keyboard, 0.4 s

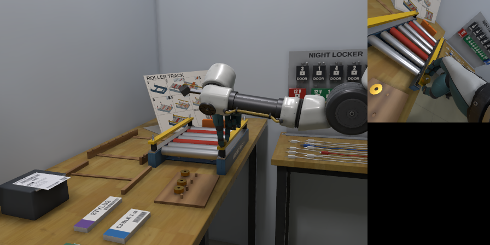R 107 272 932, 1 100 5, 29 -5 95, 38, tips 14 21 124, 24 73 125, 6 73 125, -10 41 60, -22 40 55. Base. Camera 380, -1 22 97, 100 4 0

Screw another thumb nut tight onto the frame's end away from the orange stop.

> a37 r17 w7 k1 q11 j1 x1 thumb 1 0 0 index -1 0 0 ring 0 1 5 little 0 -1 1
